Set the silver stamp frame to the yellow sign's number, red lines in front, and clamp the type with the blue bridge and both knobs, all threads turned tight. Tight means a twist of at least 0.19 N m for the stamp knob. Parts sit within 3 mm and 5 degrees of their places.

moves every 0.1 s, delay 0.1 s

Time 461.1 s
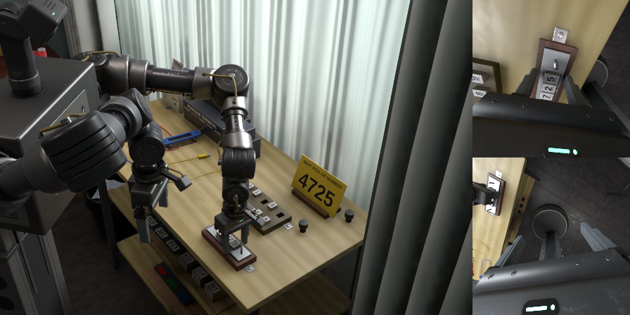C536 R458714474500600500477500403110e445624416 L504786527500600500419500441054e501685579

L497475506500498500500
L495469514500496500500
L490475531500492500500e499481534
L483487546500487500500e496488546
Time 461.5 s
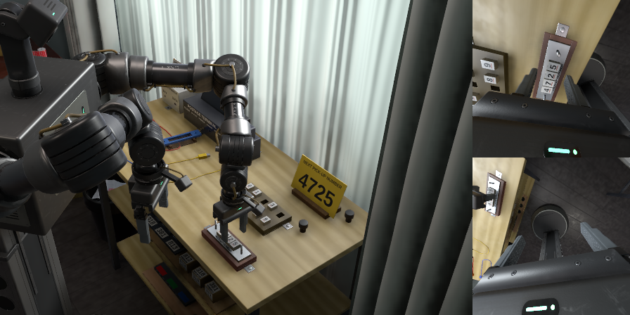C536 R458714474500600500477500403110e445624416 L503776531500600500422500438054e501680583

L479496556500484500500e493495554
L480499557500484500500
L479501557500484501500
L479500557500484501500
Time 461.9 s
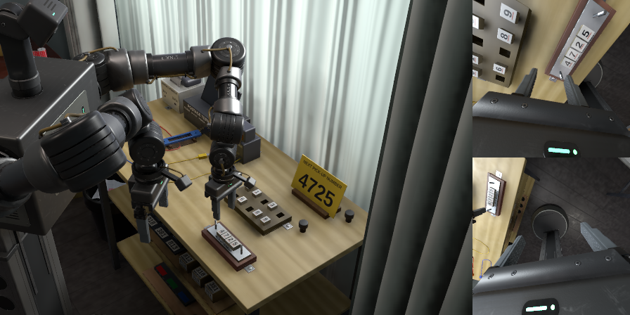C536 R458714474500600500477500403110e445624416 L495774552501600500436500423054e498676603

L479500557501484500500
L479500557501484500500
L479500556500484500500e468498556
L479500557500484500500e462498557
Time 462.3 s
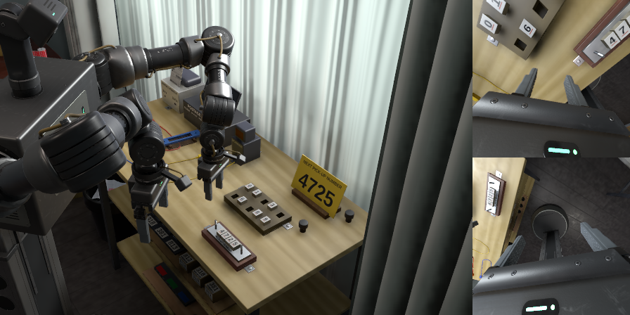C536 R458714474500600500477500403110e445624416 L487774575500600500455500411054e489678626

L480500556500485500500e457498554
L480500557501484501500
L479500557500484501500
L479500557500484500500
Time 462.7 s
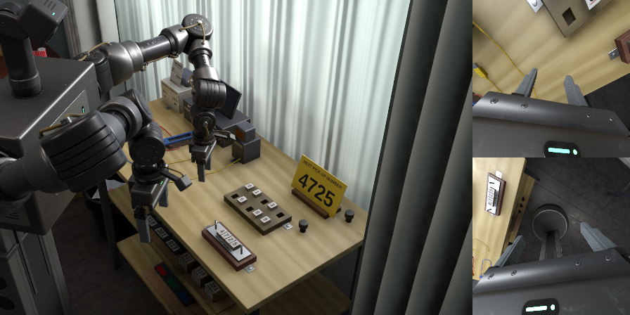C536 R458714474500600500477500403110e445624416 L479774598500600500476500403054e472677649

L479500557500484500500
L479500557501484500500
L479500557501484500500
L479500557501484500500
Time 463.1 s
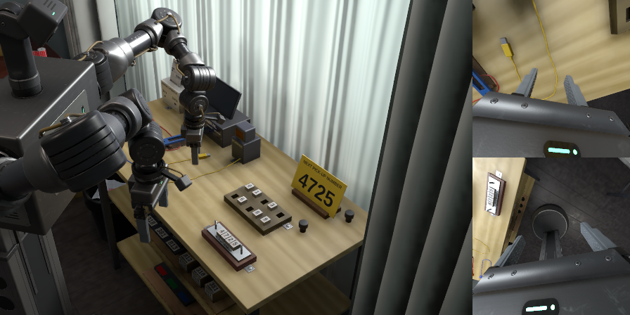C536 R458714474500600500477500403110e445624416 L471774621500600500498500400054e447678667

L480500556500484500500
L479500556500484500500
L479500557500484500500
L479500557501484500500e453495504
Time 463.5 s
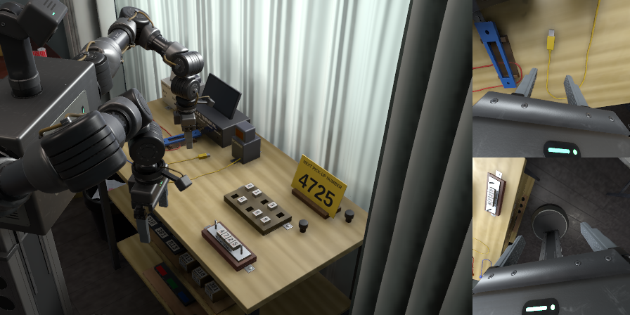C536 R458714474500600500477500403110e445624416 L463774644500600499521499402054e420680675

L480501556501485500500
L481504554501485500500
L485514542501488500500
L489524529501492500500
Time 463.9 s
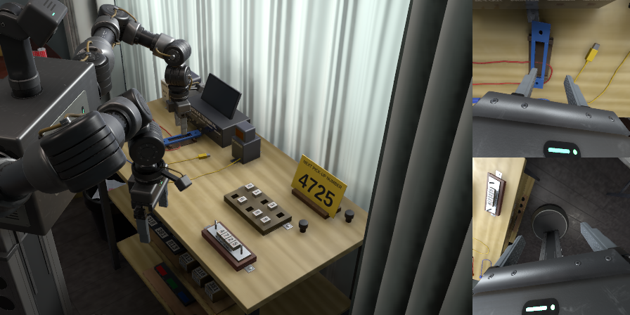C536 R458714474500600500477500403110e445624416 L455775666500600500541500409054e403678676

L495524514
L499517506500498500500
L500508501
hold
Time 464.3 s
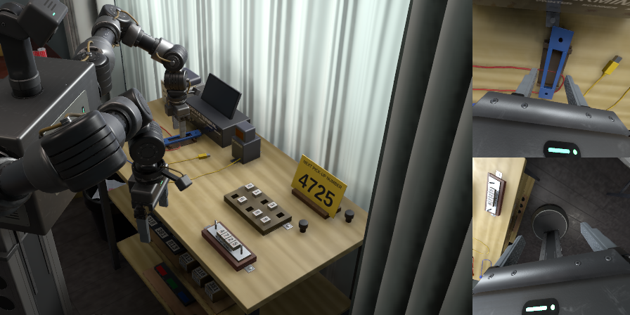C536 R458714474500600500477500403110e445624416 L453784672500600500546500411054e403679676

L500500499
hold
hold
hold
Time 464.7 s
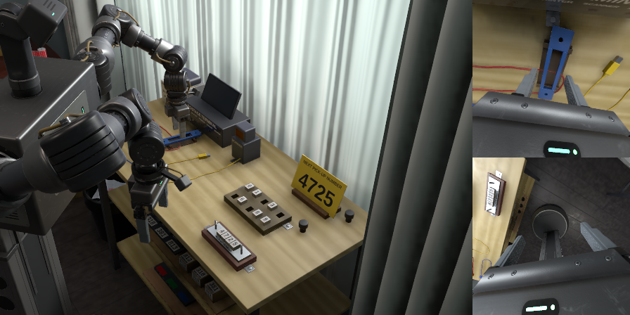C536 R458714474500600500477500403110e445624416 L453784672500600500546500411054e404679676

hold
L500500499
hold
L501500499
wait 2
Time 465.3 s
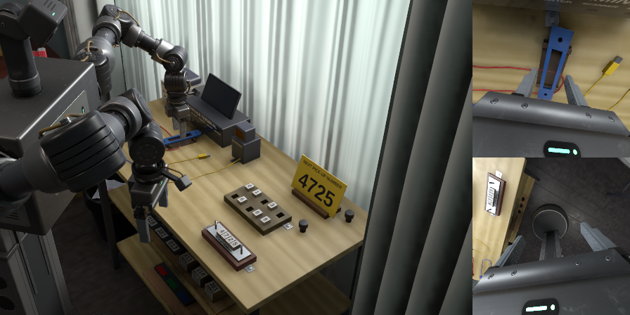C536 R458714474500600500477500403110e445624416 L453784671500600500546500411054e404679676

hold
L499503499
L499506499
L500511500e504504500
L500514500500501500500e506504500
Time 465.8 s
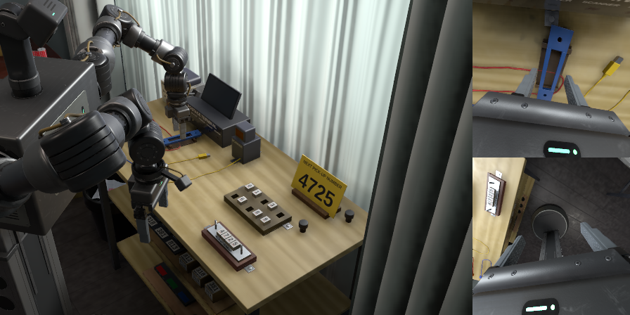C536 R458714474500600500477500403110e445624416 L453785671500600500546500411054e404679676

L501512500e506503500
L500508500e504501500
hold
hold
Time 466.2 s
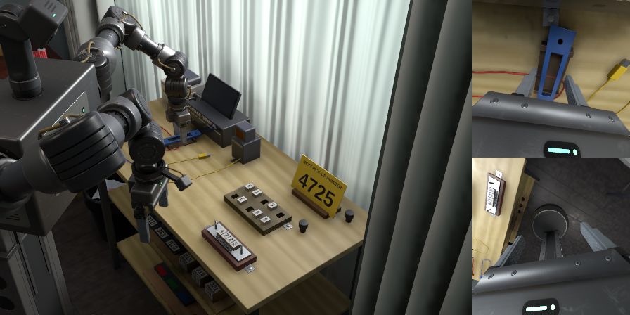C536 R458714474500600500477500403110e445624416 L453790671500600500545500411054e407681676

hold
L500500500500500500460
L500500500500500500460
L500500499500500500460
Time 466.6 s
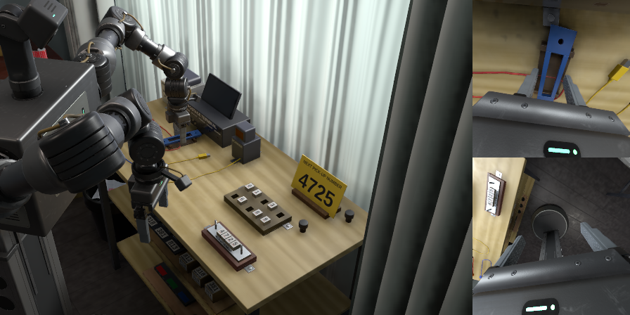C536 R458714474500600500477500403110e445624416 L453790671500600500545500411042e407681676

L500500499500500500463
hold
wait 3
L500494500
L500487500
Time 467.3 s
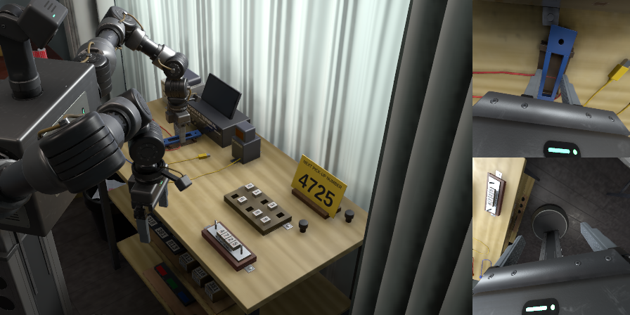C536 R458714474500600500477500403110e445624416 L453790671500600500545500411036e407681676

L499478500
L500471498
L502462492500502500500
L505458483501505500500
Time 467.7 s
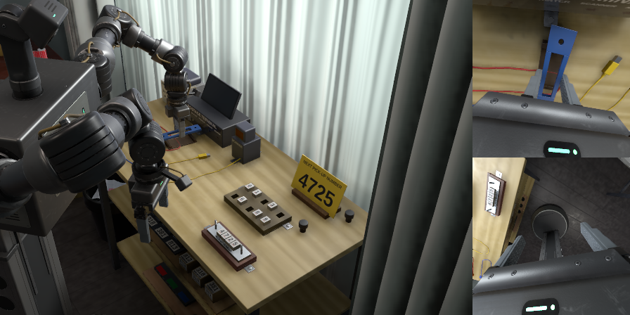C536 R458714474500600500477500403110e445624416 L453782671500600500545500411036e403679676

L511465469500509500500
Re501500500 L515478456500513500500e522490501
L518490448500515500500e535491500
L519498445500516500500
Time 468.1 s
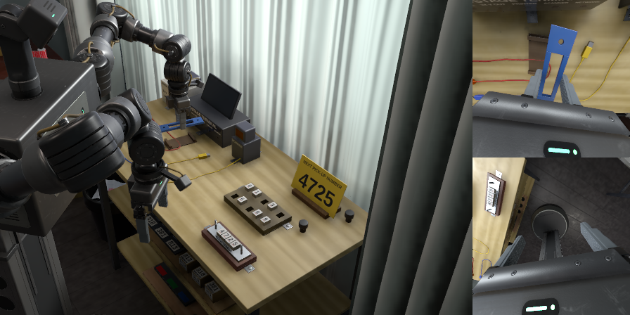C536 R458713474500600500477500403110e445624416 L457769660501600500535500406036e404676676

L519500445499516500500
L519500445499516501500
L519499445500516500500
L518500445500516500500
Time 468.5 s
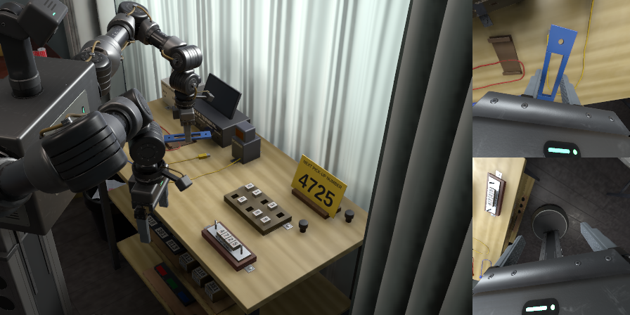C536 R458714474500600500477500403110e446624416 L464768638500600500513500401036e422676674

L518500445500516500500
L519499445499516500500e562509475
L519499445500516500500e564507469
L519498446500516500500e563500464
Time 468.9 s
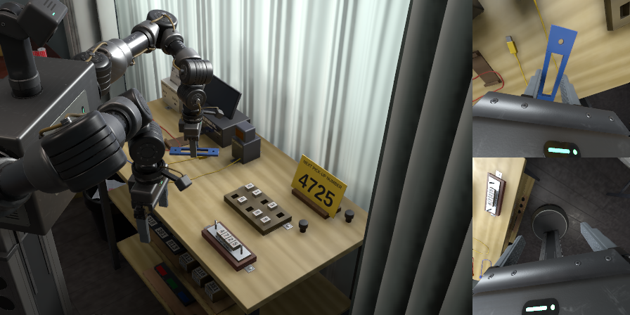C536 R458714474500600500477500403110e445624416 L471768616500600500491500400036e446681667

L518497445500516500500e563492457
L518496446499516500500e559481452
L518495446500516500500e554481448
L519495446500516500500e548486447
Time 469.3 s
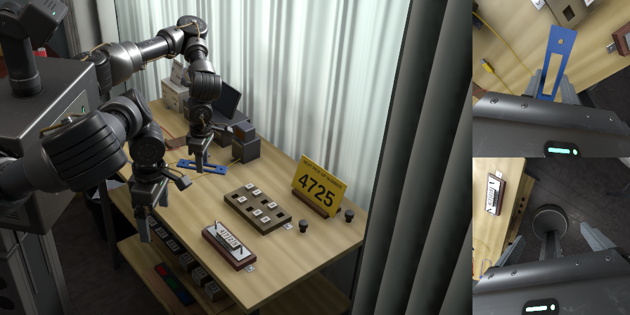C536 R458714474500600500477500403110e446624416 L479768594500600500469500405036e471678650

L518496446500516500500e541494447
L518497445499516500500e536489443
L518499446499516500500e531486441
L519499446500516500500
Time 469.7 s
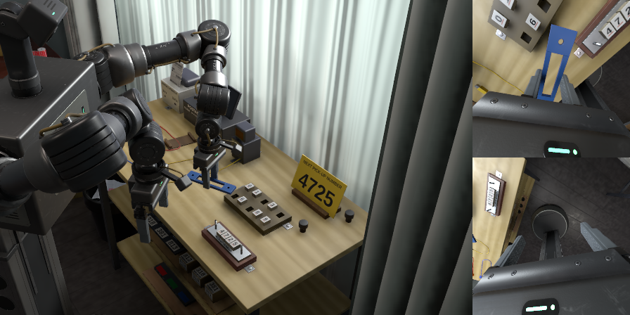C536 R458714474500600500477500403110e446623416 L486766572500600500448500414036e489673627

L519499445500516500500
L518499445499516500500
L518502447499516500500
L517506450500515500500
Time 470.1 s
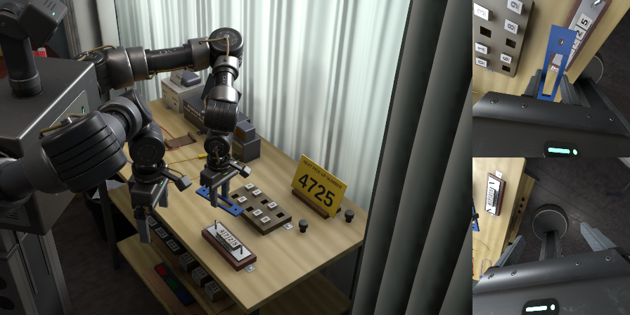C536 R458714474500600500477500403110e446624416 L493766550500600500431500428036e498671605

L513515462500511499500e507508460
L508523475500507499500
L504523489
L502516497499501500500
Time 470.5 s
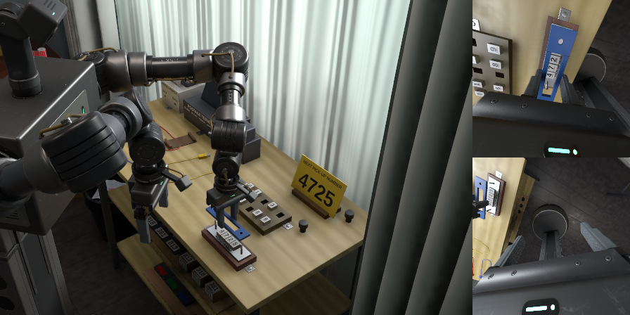C536 R458714474500600500477500403110e446624416 L499772534500600500420500440036e501674588

L500507500
hold
L499500500
hold
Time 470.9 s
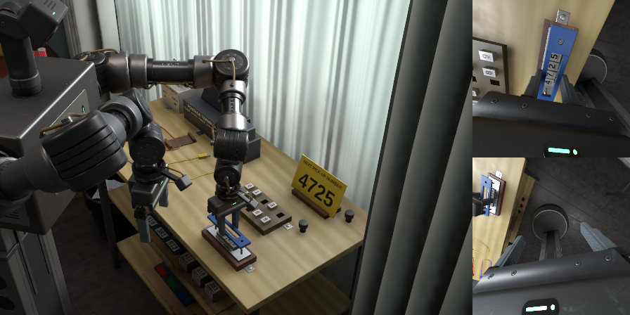C536 R458714474500600500477500403110e446624416 L499776533500600499419500441036e501678587

hold
hold
hold
L499499501
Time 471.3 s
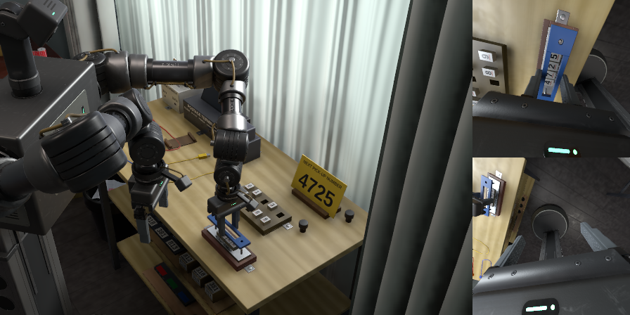C536 R458714474500600500477500403110e446624416 L499776533500600499419500441036e501678587

hold
hold
hold
L500502500501501500500
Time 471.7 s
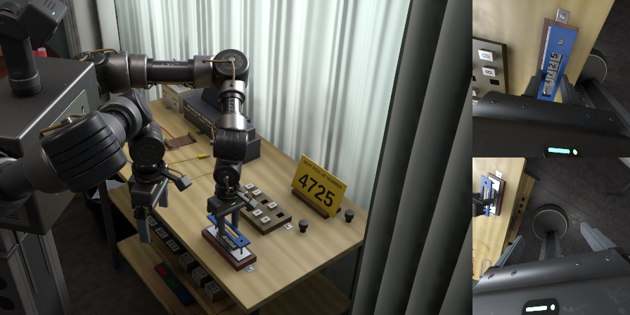C536 R458714474500600500477500403110e446624416 L499776533500600499419500441036e501678587

L500505500501502500500
L500507500
L500508500
L500509500
